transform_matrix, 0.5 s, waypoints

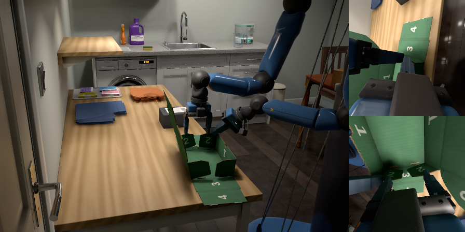R 523 -114 91, 3 0 -100, 100 -1 3, 85. L 447 -103 88, 64 -44 -64, -70 1 -71, 0. Base. Camera 880 1118 626, -19 -92 -34, -98 20 1
right matrix: 0.010 1.000 0.029 0.523 1.000 -0.010 -0.001 -0.114 0.000 0.029 -1.000 0.091; gripper: 0.085
left matrix: -0.317 -0.703 0.637 0.447 -0.900 0.011 -0.436 -0.103 0.299 -0.711 -0.636 0.088; gripper: 0.000
base: 0.000 0.000 0.000

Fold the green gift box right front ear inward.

right matrix: 0.030 1.000 0.000 0.520 1.000 -0.030 0.001 -0.114 0.001 0.000 -1.000 0.081; gripper: 0.060
left matrix: -0.315 -0.705 0.636 0.449 -0.901 0.011 -0.433 -0.104 0.298 -0.710 -0.639 0.086
